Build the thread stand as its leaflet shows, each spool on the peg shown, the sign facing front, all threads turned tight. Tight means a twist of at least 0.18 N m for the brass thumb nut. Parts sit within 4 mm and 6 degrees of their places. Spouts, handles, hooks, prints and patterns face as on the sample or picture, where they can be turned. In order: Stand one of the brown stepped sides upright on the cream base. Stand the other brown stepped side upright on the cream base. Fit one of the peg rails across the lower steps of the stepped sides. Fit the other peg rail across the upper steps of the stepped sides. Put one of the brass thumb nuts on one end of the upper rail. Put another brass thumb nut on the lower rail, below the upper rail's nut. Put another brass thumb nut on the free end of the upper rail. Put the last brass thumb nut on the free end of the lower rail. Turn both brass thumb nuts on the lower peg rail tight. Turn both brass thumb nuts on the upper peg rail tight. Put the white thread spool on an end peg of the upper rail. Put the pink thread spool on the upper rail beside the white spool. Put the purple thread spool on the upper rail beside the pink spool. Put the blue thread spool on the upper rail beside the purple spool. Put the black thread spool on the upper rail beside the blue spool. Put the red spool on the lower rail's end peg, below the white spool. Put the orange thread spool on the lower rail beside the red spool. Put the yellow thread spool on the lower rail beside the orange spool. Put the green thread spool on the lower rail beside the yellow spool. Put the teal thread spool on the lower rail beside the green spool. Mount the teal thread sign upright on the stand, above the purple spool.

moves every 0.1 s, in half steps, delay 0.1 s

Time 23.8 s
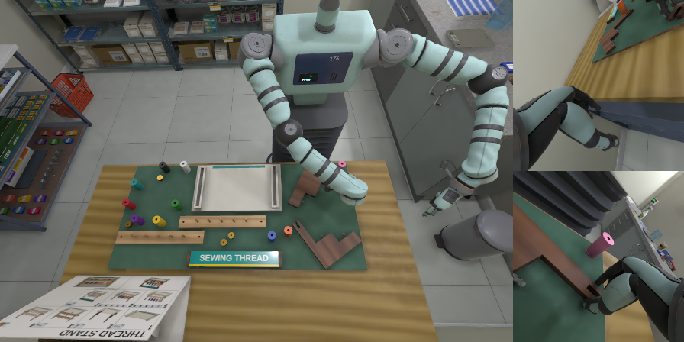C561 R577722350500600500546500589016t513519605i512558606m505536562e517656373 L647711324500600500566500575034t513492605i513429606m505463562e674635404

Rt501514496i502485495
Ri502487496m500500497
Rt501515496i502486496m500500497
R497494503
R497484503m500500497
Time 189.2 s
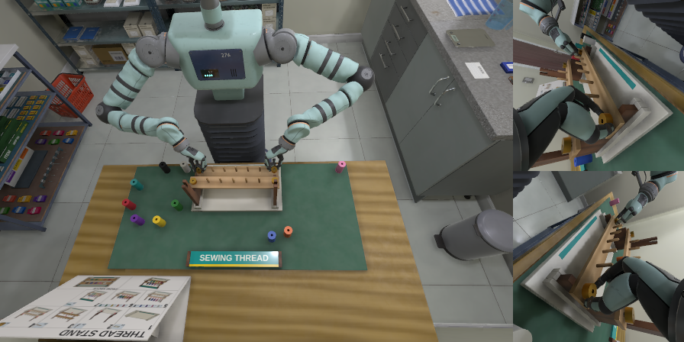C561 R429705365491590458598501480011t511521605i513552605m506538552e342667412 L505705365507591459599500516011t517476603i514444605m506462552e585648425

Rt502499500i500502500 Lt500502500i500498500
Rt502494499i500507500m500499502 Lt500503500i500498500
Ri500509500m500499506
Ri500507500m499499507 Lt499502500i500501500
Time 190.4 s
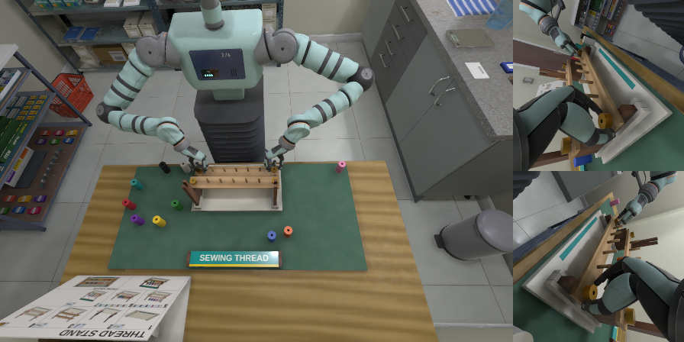C561 R429705365491591459598501480019t513517605i513561606m505536562e342667412 L506705365507591459599500516019t514483604i513439605m506463561e584649425

R500496503
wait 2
R497496503500484500500e493490501 L497496503500490500500
R497496503500466500500 L497496503500478500500
R496498501500456500500 L496498501500462500500
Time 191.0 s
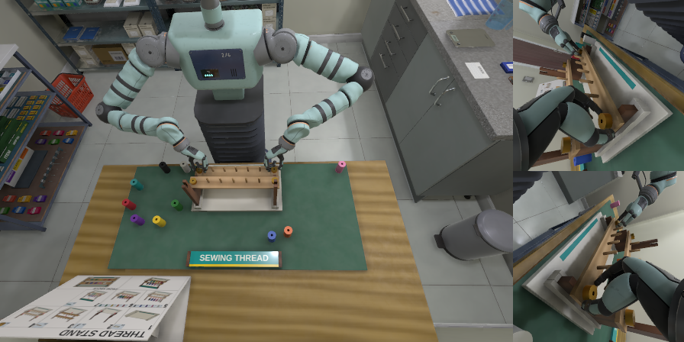C561 R429704365493591458599501485019t513517605i513561606m505536562e342666413 L505705365508591459598500519019t513483604i513439605m506463562e584649425

R496498501500454500500 L496498501499448499500
R496496501500466500500 L497496500497452500500
R497496500500480500500 L499496499499466501500i500499501
R499498501500490500500 L499496501500480500500
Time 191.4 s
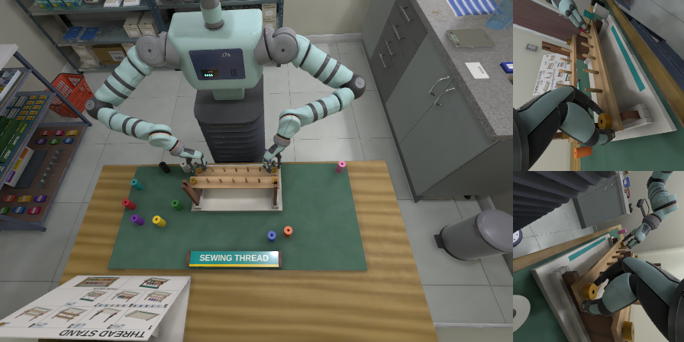C561 R429704365506591458599501515019t513517605i513561606m505536562e339658410 L505705365521591463587500549019t513483604i513439605m506463562e581660427

L499496501499488499500
hold
L500498503500498500500
L500498503
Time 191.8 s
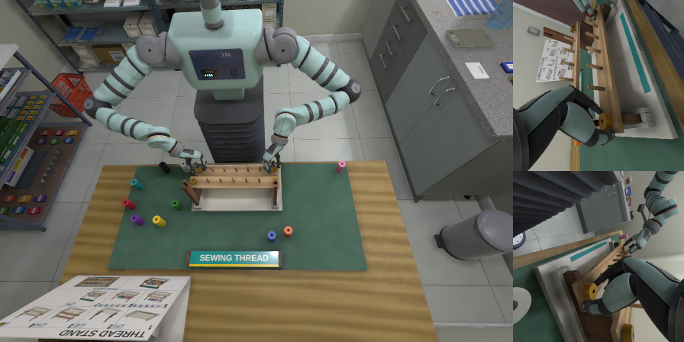C561 R429705365508591458598501520019t513517605i513561606m505536562e339657409 L505705365525591465581500558019t513483604i513438606m506463562e579664427

hold
Rt500504500i500496500 Lt500498501i500504500
R500496503500498500500t500507500i500494500 Lt500496501i500506500
R500496506i500494500 L499498501500498500500t500496500i500506499
Rt500506500i500494500 Lt500494500i500507500
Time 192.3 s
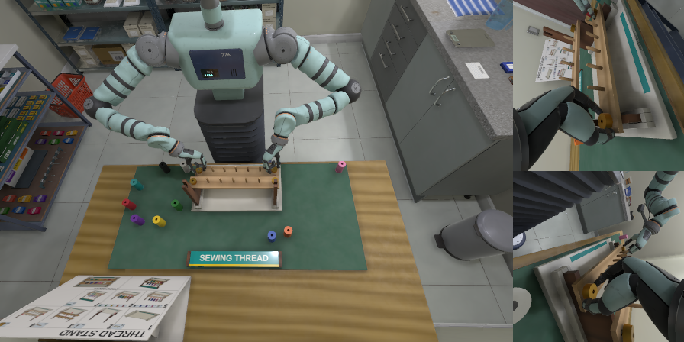C561 R429704365508591459598501520015t513520605i513558606m505536562e339657409 L505705365525591466581500559017t513481605i513441606m506463562e579664427

Rt500501499i500494499 L500498503500498500500t500499500i500506500
Rt500504499i500497499 Lt500498500i500501500
Rt501517495i502486495m500500499 Lt501486496i502513495m500500499
Rt503529489i505475489m500500497 L501498501t503474490i505524489m500500497
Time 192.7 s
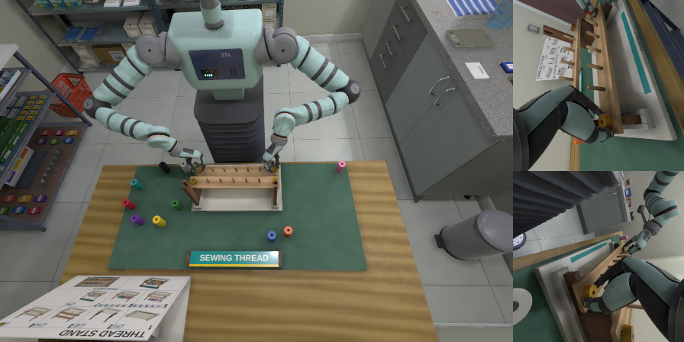C561 R429704366508591459598501520011t512521605i513554606m505536562e338657409 L505705365525591466580500560013t512479605i512445606m506463562e578665426

Rt505536483i507468483 Lt503474490i504524489
Rm500500497 Lt503480493i504519493m500500497
Rm500500497 Lt503477491i504521491m500500497
Lt502481493i501518493
Rm500500497 Lt502477492i501521491m500500497
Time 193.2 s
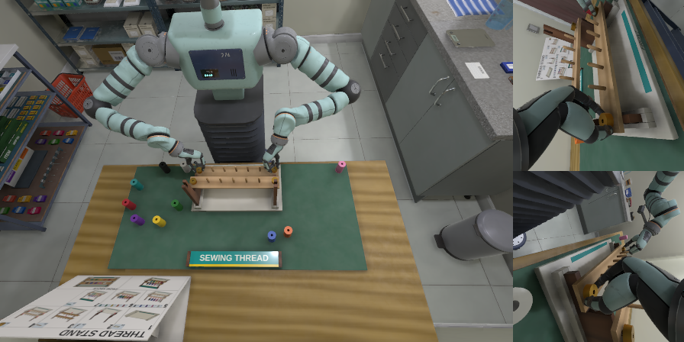C561 R429705365508591459598501520008t512524605i513553605m506537558e338657409 L505705364525591466580500560009t514477604i516447605m506463558e579664426

Lt503474490i502524489
Lt502477491i501521491m500500497
R501496504500504500500m500500498 L498498504500504500500t503472489i502525488
R503498503500524500500 L501496504500524500500t504475491i504522491m500500498
R504498504500546500500 L503496503500542500500t505472488i505525488m500499498
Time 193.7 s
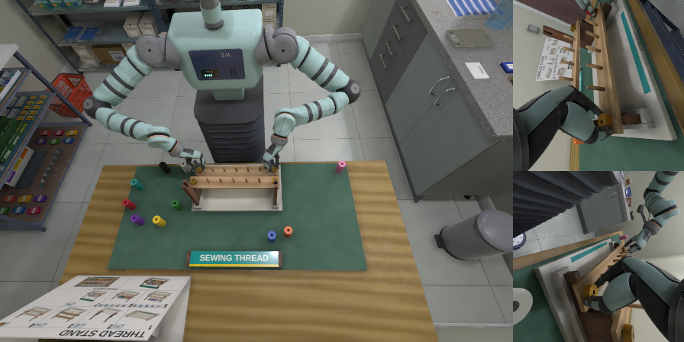C561 R429705366508591458598501519008t512524605i513553605m506537555e338657409 L505705365525591466581500559009t512477604i513447605m506463554e579664427

R504496504499552499500m500501498 L503498503500546500500t502479492i502519492
R504496502499546499500 L501498504500542500500
R503496500499528501500 L501498501500524500500t500477491i504523490
R499494499499512501500t512536483i506471484 Lt499481493i504520492
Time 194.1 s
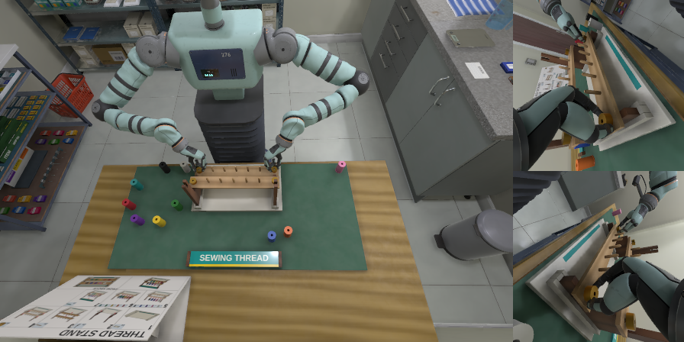C561 R429705366494591458599500486009t506523604i513551605m506538553e341665412 L505705365513591460595500531009t516476604i513446605m506462553e583653426

Lt498478492i504524490
Rt514536483i505472485 L498498504t498475490i503527487
R499498501499504501500 L498498504500504500500t499471487i504531484
R499498501499514501500 L498498504500516500500
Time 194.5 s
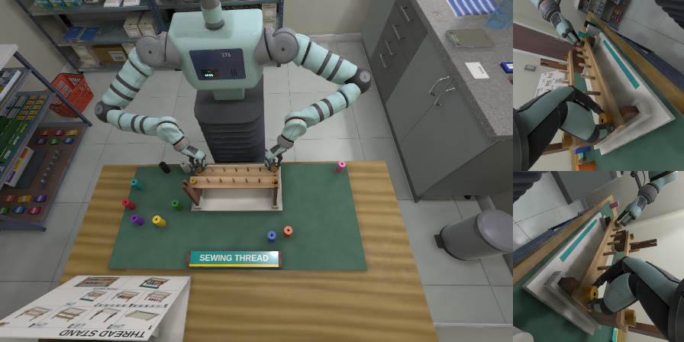C561 R429704366492591459598500481009t506523604i514551604m506538553e341666412 L506705365512591459596500528009t517475604i515446605m506462553e584652426

R499496501499524501500 L500498503500524500500
R499494501499520501500t515536482 L500498503500518500500t499471487
hold
R503496509
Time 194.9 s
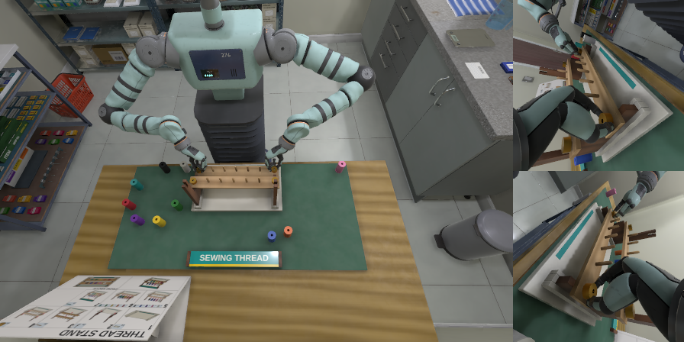C561 R429705365487590459595500470007t510525604i514551604m506538553e343669413 L506705365507591459599499516008t518475603i513446605m506462552e585647424

hold
R501496504 L501496504500500500500t496472487i506531483
R501496504500500500500
R501496507 L498496504
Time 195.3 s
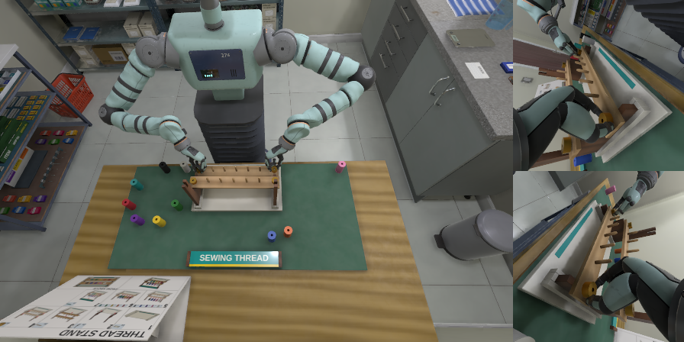C561 R428705364487590459595500469006t512526604i514551604m506538553e343669413 L506705365508591459599499516008t518474603i513446605m506462552e585647424

Rt510533484
Rt508528487i504475488 Lt495476490i505528487
Rt504513496i501489496 Lt497489497i502512496
Rt500499500i500501500 Lt500501500i500499500
Rt500499500 Lt500501500i500499500
Rt501499500i501501500 Lt500502500i500499500
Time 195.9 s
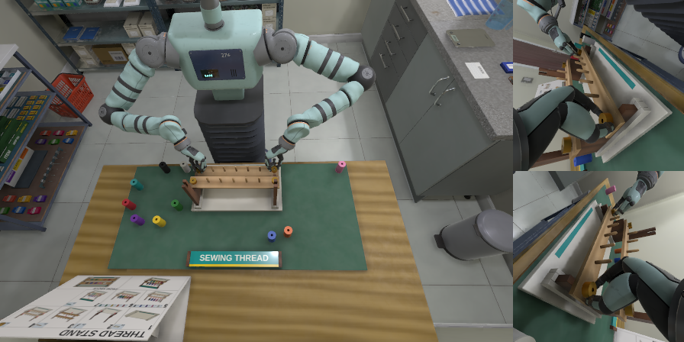C561 R428705364487590459595500469008t511524604i513552605m506538553e343669413 L506705365507591459599499516009t518475604i512445605m506462552e585647424

Rt501499500i500501500 Lt500502500i500499500
Rt501497500i500504500 Lt499505500i500496500
Rt502494500i500508500m500499504 Lt497505501i500495500m500501504
Rt502494500i499507500m500498506 Lt496504501i500497500m500502506
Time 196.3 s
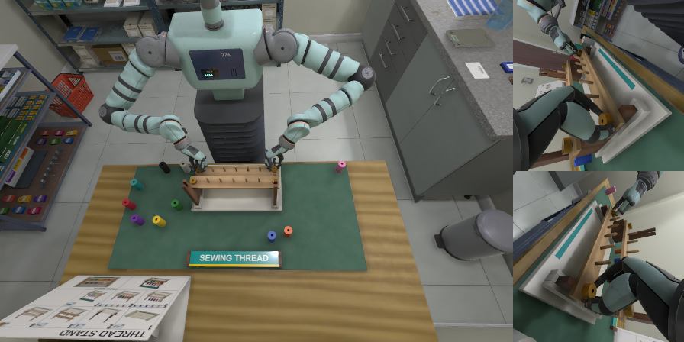C561 R429704365487590459595500469012t511521604i514555605m506538553e344670413 L506704365507591459599499516014t518478604i512442605m506462552e585647424

Rt502496500i499504500m500499506 Lm500501507
Rt500499500m500500505 Lt497501500m499500505
Rt500501500m500501504 Lm499499504
Lm500500502
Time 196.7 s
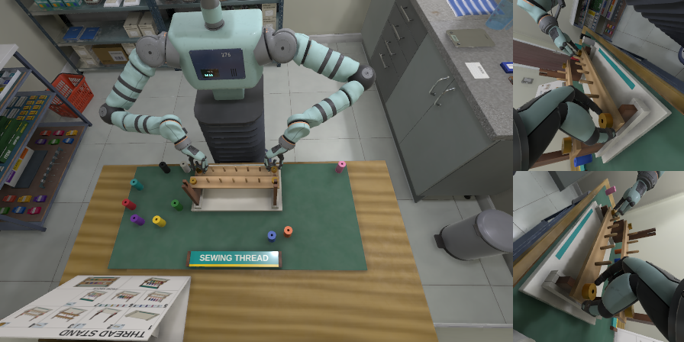C561 R429704365487590459595500469020t513516604i513561605m506536559e344670413 L506704365507591459599499515018t514482605i512439605m506464559e585647424

Lm500500502
hold
Lt500498500i501502500
L499498501500506500500t500495500i501506500
L499500501499512501500i500506500
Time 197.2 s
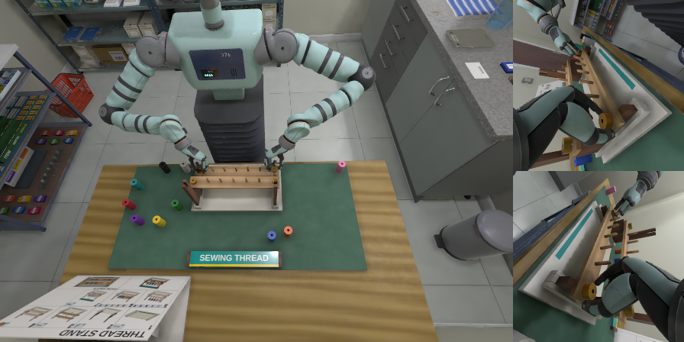C561 R429704365487590459595500469019t513517604i513561605m506537562e344670413 L506704365507591459599499515018t513482604i513439605m505464562e585647424

L500498500499510501500t500496500i500505500
Lt500501500i500505500
L499498501t500497499i501504499
Lt501484495i502517494m500500498
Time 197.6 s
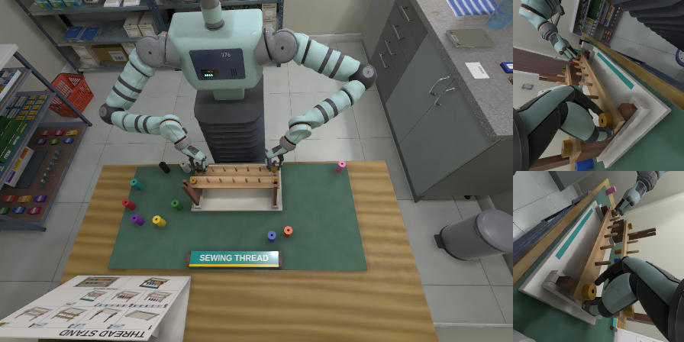C561 R429704365487590459595500469019t513517604i513561605m506537562e344670413 L506705365504591458600500509013t513479605i513444606m505464562e585646424

Lt502472489i504526488m500500497
Lt503470488i505528487
Lt502469487i505529486m500500497
Lt502468486i505531484m500500497
hold
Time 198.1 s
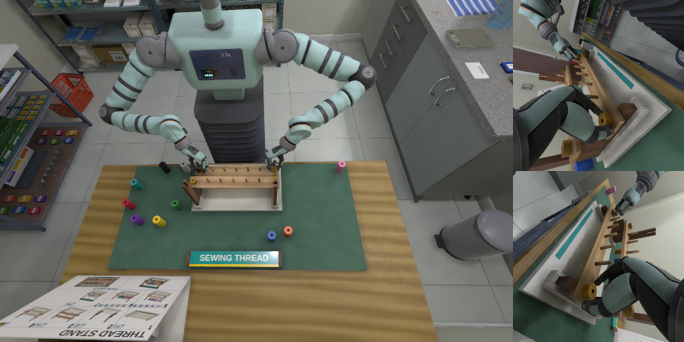C561 R429704365487590459595500469019t513517604i513561605m506537562e344670413 L506705365504591458600500509009t514477604i513446605m505464559e585646424

Lm500500497
hold
hold
L501498504500528500500m500500498
L501498504500552500500
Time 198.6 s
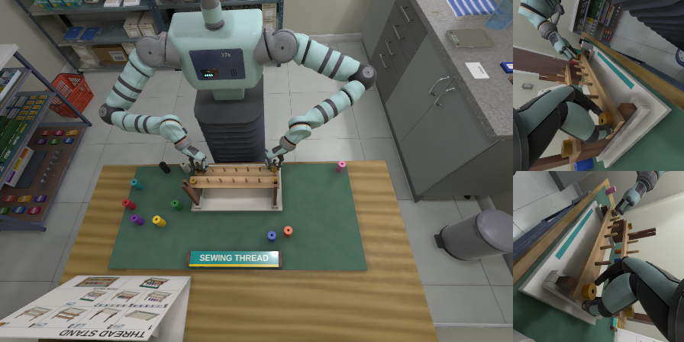C561 R429704365487590459595500469019t513517604i513561605m506537562e344670413 L506705365503591458600500506009t514476604i513446605m505464555e585646424

L503498500500554500500
L501496501500548500500m500499499
L500496503500530500500
hold
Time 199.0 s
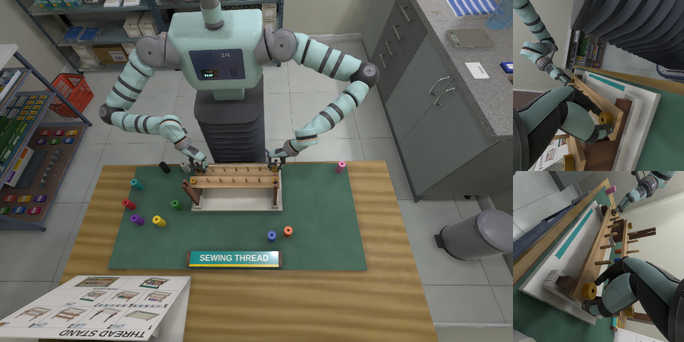C561 R429705364487590459595500469019t513517604i513561605m506537562e344670413 L506705364488591460595500470008t514475604i513446605m505463553e584641419

hold
hold
L500496506
hold
hold
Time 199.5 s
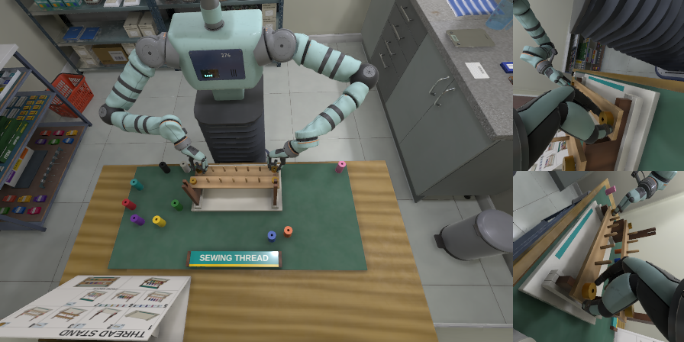C561 R429705365487590459595500469019t513517604i513561605m506537562e343670413 L506705364487591460595500468008t514475604i513446605m505463553e584641419

hold
L500496506t501481493i504520492
Lt500497499i500504499
Lt500501500i499499500
Lt499501500
Lt500501500i500498500
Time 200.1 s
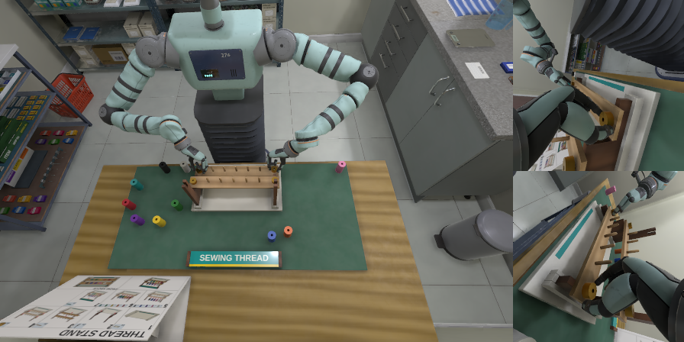C561 R429704365487590459595500469019t513517604i513561605m506537562e344670413 L505705365487591460595500468011t514478604i513444606m505463553e584641419

Lt500501500i500498500
Lt500505500i500495500m500501503
Lt500506500m500500505
Lt500504500m500500505
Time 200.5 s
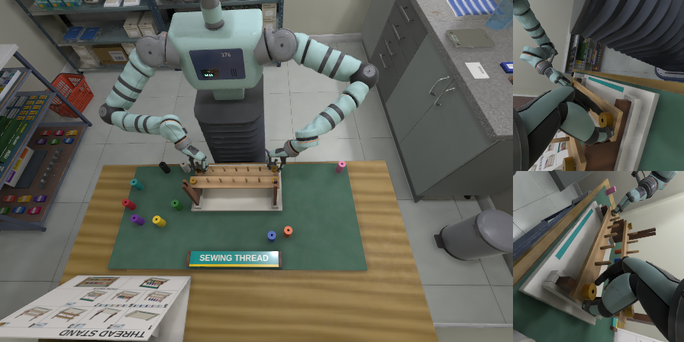C561 R429704365487590459595500469019t513517604i513561605m506537562e344670413 L506705365487591460595500468016t513480604i513441606m505463555e584641419

Lt500501500i500499500m500500505
Lm500500504
Lm500500504
hold
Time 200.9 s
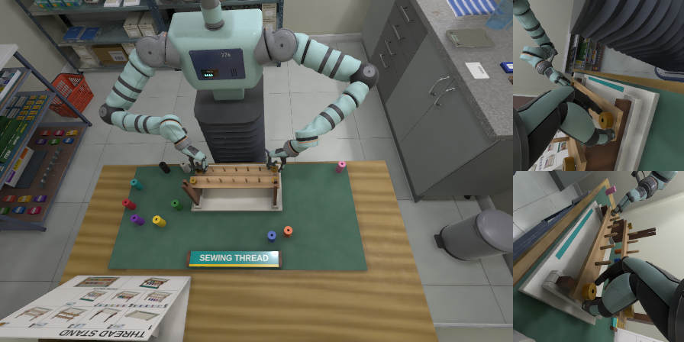C561 R429704365487590459595500469019t513517604i513561605m506537562e344670413 L506705365487591460595500468019t513483604i513439606m505463561e584641419

hold
R499480499500492500500t500504500i500497500 L500482500500490500500t500496500i500506499
R496464496501484501500t500510500i500491500 L502466496500480500500t499490500i500511500
R492460486501472501500t500511500i500489500 L499460490500466500500t500497500i500504500
R489458474501460499500t500502500i500498500 L499460484500454500500t500495499i500505499m500500499
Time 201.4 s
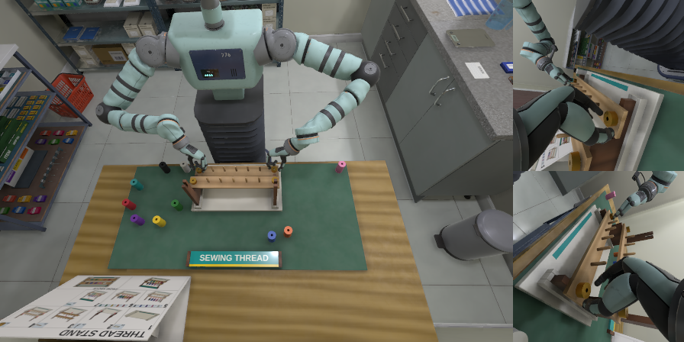C561 R428701364489590459597501475014t513521604i513558605m506537562e342665411 L506701364490591459597500475014t513479604i513443605m505463562e584639419

R487456469501452499500t500506498i501494498m500500499 L499460482499448501500t500498500i500504500m500501500
R487458463500448500500t500502500i500497500m499500501 L498460480500444500500
R491460462500448500500t500502500i500497500e506458472 L499462479500442500500t500498500
R497462462500450500500t501505499i501494499m500500499 L501464477499440501500t500497501i500502500
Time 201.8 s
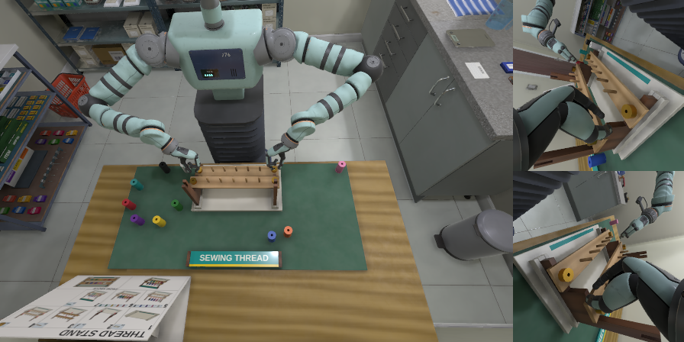C561 R427692357503591458600501509003t513528604i513551604m506537561e338650405 L506693360506591459599499513006t513475604i513449606m505464562e585635419

R505470468500454500500t500501501i500499501m500500501 L499466479499440501500t500499500i500503499m500499500
R511480473501460499500t500503499i500498499m500499500 L498470477500440500500t500495499i501507498m500499499
R509494483501472499500t499498501i499502501m500500501 L496474476500440500500t500498500i500500499m500499500
R504506490499484499500t500499500 L495478477500440500500i500498500
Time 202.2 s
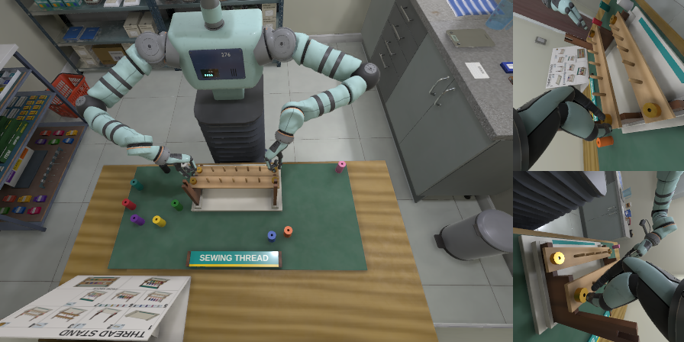C561 R428686349518591462590500543000t513530604i513548605m505537562e343647398 L507686354524591465583500555002t513473604i513452605m505463562e582639414

R501506499 L492486480500442500500
R500500503499498501500i500501500 L492494480500442500500
R498498504 L491502481500448500500
R499498501500500500500 L490510484499456499500
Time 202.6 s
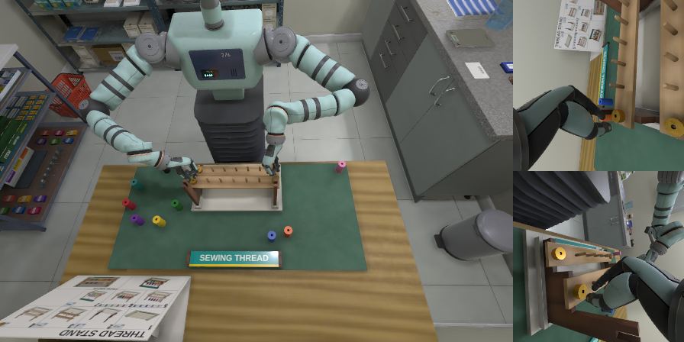C561 R428687348521591463587500550001t513529604i513549605m505537563e345648397 L506683349536591479551500586002t513471605i514451605m505463562e573644402

L495516489499468499500
L497516494500480500500
L500510500
hold
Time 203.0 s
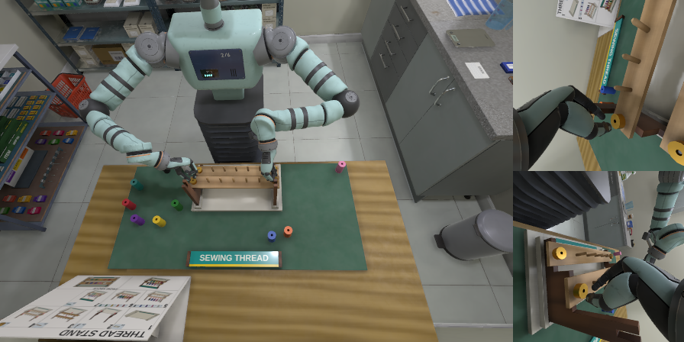C561 R428687347521591463587500550002t513529604i513550605m505537563e345648397 L505687346540591488527500596002t513471605i514451605m505463562e565648395

L500498503
hold
R500498503 Le497510500
Le490544510
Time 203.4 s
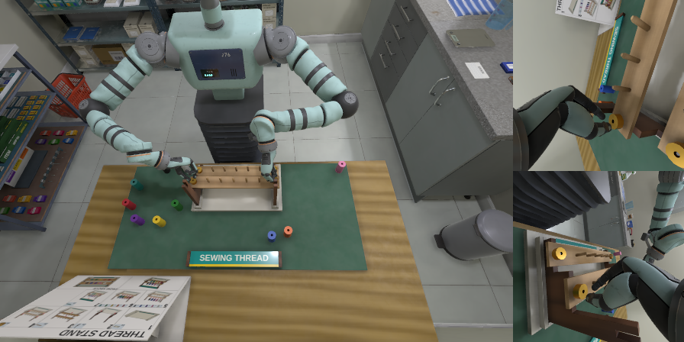C561 R428687348521591463587500550002t513529604i513550605m505537563e345648397 L505687346540591489527500596002t513471605i514451605m505463562e565649395

Le480578522
Le470594529
Le457598533
L500498503e445596533
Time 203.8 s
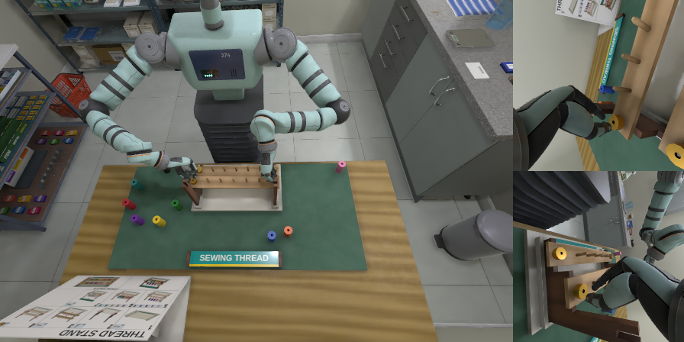C561 R428687348521591463587500550002t513529604i513550605m505537563e345648397 L505687346540591489527500596002t513471605i514451605m505463562e561663399

Le436590534
Le434576532
L500498503
hold
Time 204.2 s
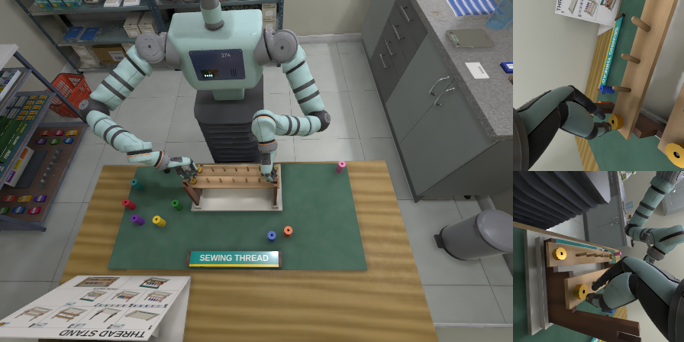C561 R428687348521591463587500550002t513529604i513550605m505537563e345648397 L505687346540591489527500596002t513471605i514451605m505463562e549683407

hold
R500502500504486496500 L501502504494498500500
R499506499506470492500 L501506507490498501500
R499504499503452494500 L500504506493500501500
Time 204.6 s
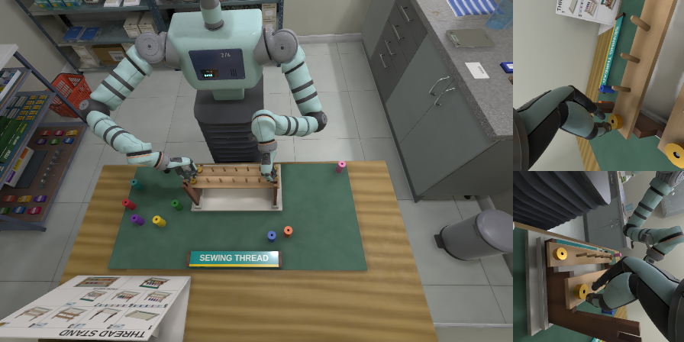C561 R428688348523591465585499553002t513529604i513550605m505537563e346649396 L505688347540591488526502597002t513471605i514451605m505463562e548684408

R497498500501440499500
R499496499500434500500 L501498501
R500498497500436500500
R500504500501446501500 L503504503
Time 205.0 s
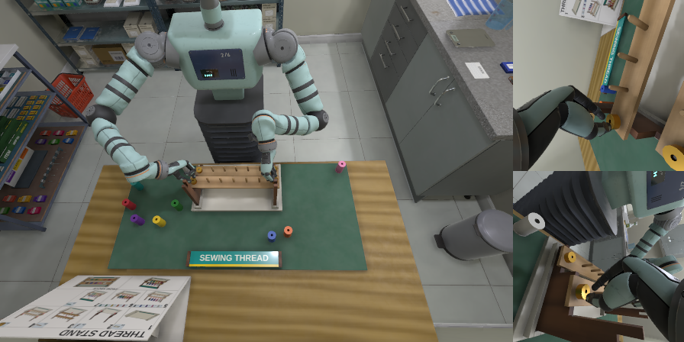C561 R428689347538590480555495584002t513529604i513550605m505537563e354650390 L505689347540590485526505596002t513471605i514451605m505463562e550684410

R500508500500464503500 L501508504499504501500
R500508503499500501500 L500508506499522501500
R500506506499538501500 L500506506500544500500
R501506507500572503500 L501508507503572500500i500499501e587450533
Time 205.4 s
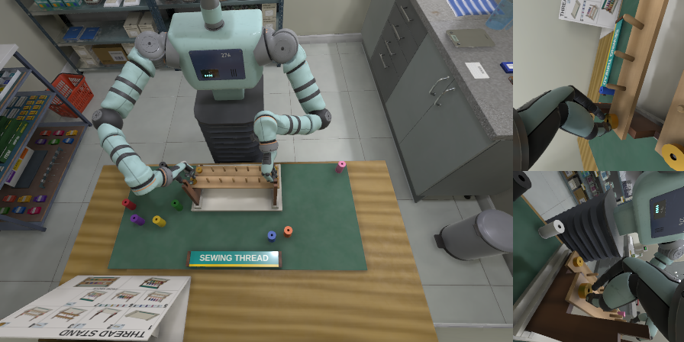C561 R428690347542590490533495594001t513529604i513549605m505537563e361649385 L505690347538590481533506594002t513471605i513451605m505463562e554682411

R503506506499594501500 L506508506503594500500e592438545
R503506506499604501500t500505499i500498500m500500499 L508508506503604500500e584430542
R503508503500608500500t501511496i501492497m500500497 L510510502503608500500e563430525
R504508502500606500500t502518493i503485494 L511510497501604501500e537444506
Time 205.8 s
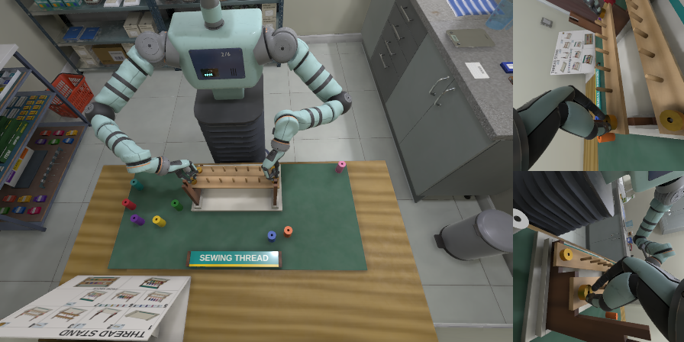C561 R428690348526591467583497555001t513529604i513548605m505537562e347652396 L505690348520590462584504555002t513471605i513451605m505463562e572669418

R507508504499600499500t502516494i503487494m500500497e483510522 L511508495500600500500e510466485
R508508503500600497500t501515495i502487495m500500497e511556514 L509508492500602500500e488486462
R507508502500606497500t502514495i501491496e541576500 L506508492500606500500e467494440
R507504499500608497500m500500497e564574483 L506506494500606500500i500498501
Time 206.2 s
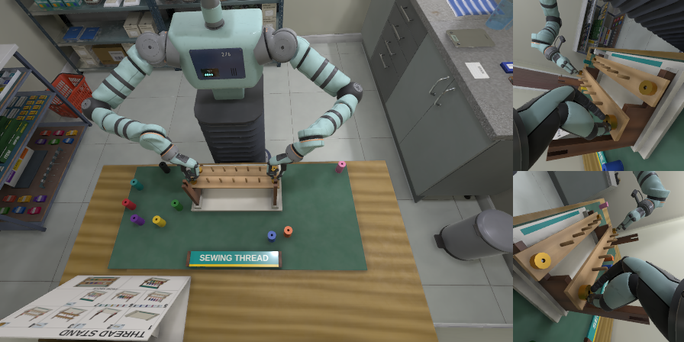C561 R429690348494590458598497481000t510530604i515543602m505537559e343655401 L506690348487590459598505479002t513471605i513451605m505463562e576660416

R510498499499604496500t505510497i500499500 L504506496500604500500
R510494499497588497500t506507498i500501501m500500498 L503504494500588500500
R510490499496566498500i500502501m500500498 L502500496499566499500i499496501
R508484503496522498500t506505499i499504502m500500498 L499494501499522499500
